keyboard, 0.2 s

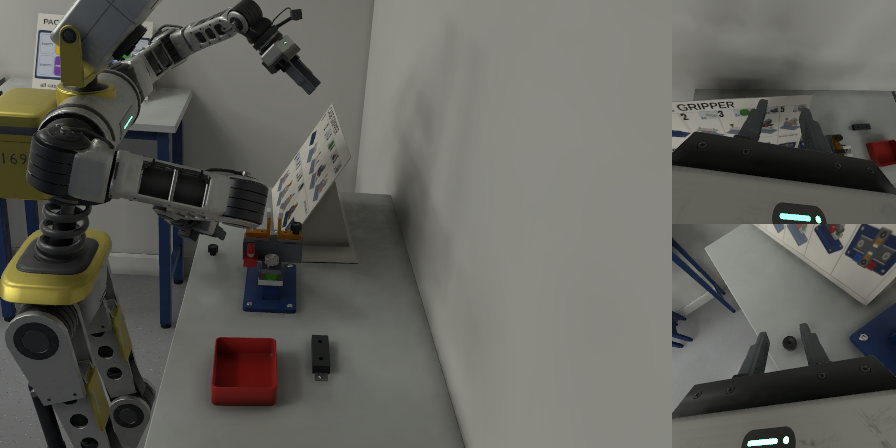R -222 761 1555, 29 63 72, 92 0 -38, 44. L -19 432 1667, 76 64 -14, -19 0 -98, 45. Base. Camera 821, 4 42 91, 100 -8 0

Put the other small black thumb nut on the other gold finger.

R> d1 f17 w1
